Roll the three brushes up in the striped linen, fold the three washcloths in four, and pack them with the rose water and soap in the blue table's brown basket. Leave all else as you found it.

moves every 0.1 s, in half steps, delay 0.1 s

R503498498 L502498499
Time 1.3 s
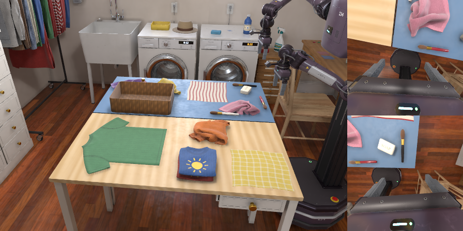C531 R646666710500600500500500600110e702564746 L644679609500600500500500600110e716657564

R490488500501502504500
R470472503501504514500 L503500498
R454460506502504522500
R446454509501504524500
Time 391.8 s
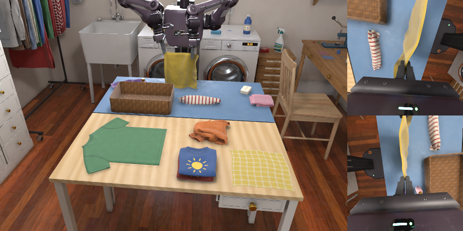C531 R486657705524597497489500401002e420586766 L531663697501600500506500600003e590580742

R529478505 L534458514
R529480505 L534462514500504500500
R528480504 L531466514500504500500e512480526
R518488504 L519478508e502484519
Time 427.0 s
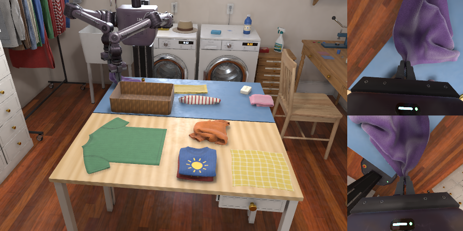C531 R388700738500600500423500436004e326604768 L408706697500600500583501555004e469612735

R509456495500484500500 L532448521502480499500
R509456495500482500500 L532446521502478499500e532464508
R511454494500480500500e513468510 L533448520500478500500e530456512
R509452493500480500500e518456514 L536448517500478500500e531452517
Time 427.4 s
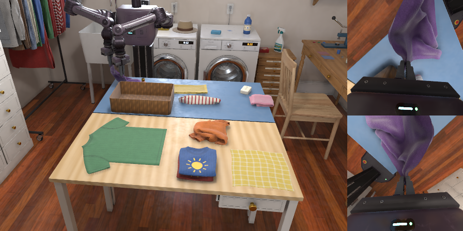C531 R389691737500600500431500427004e327599770 L414694701500600500574500567004e478604736

R510452490500482500500e519462511 L539446518500478500500e532454518
R509452485500482500500e516472508 L541446517500476500500e535462516
R508452481500482500500e519468508 L541448517500478500500e533462520
R508452478500480500500e526460510 L542450515502478499500e533462523
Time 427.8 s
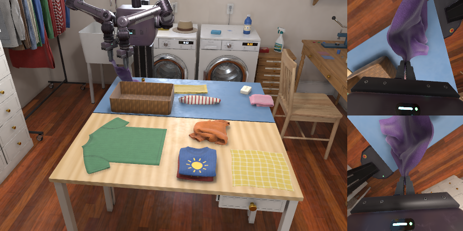C531 R391680734500600500443500418004e330590773 L422683704500600499562501579004e486594740

R507452477498480501500e528466506 L544450514500478500500e533466523
R508454474498480501500e525476503 L544452511500476500500e532466528
R509458473500480500500e526480498 L546456510500476500500e530472525
R509462473500480500500 L545460509500478500500e530480520
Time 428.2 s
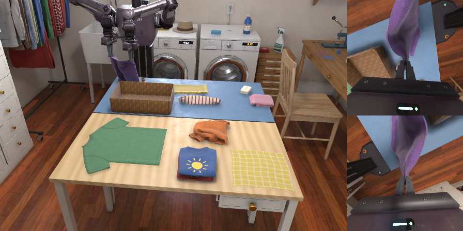C531 R392670728500600500455500410004e335583775 L431672707500600499547500588004e495585745

R509466473500478500500 L542464505500478500500e527480522
R511470471498478501500 L542466503500476500500e522476526
R512472470498478501500 L542468503500474500500e523482523
R514472466500478500500 L544470504500474500500e523490517
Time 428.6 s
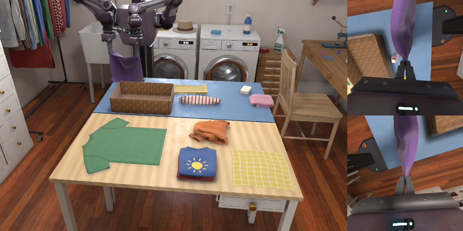C531 R394662722500600500470500404004e340579774 L441664707500600499531500595004e502580751

R516476462500476500500 L545474503500476500500e522488518
R516480465500478500500 L542476503500476500500e516484523
R510488480498486501500 L525486503502484499500e505488514
L508494504502494499505e497496502
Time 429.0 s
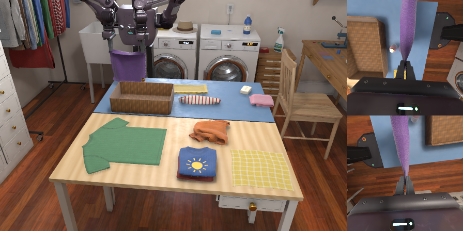C531 R397658714500600500485500401004e349576772 L449659707500600500515500599004e508577757

hold
hold
R500498503
hold
